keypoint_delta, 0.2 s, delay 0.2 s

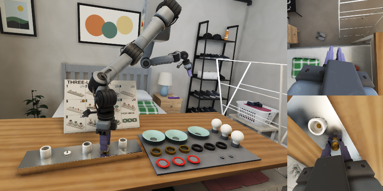R -136 394 620, 0 100 0, -7 0 -100, 33. L 471 176 1588, 46 87 17, 5 17 -98, 14. Base. Camera 446, 2 26 97, 100 -8 0

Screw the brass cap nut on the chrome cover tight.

R501500500461501487537500512 B500500500
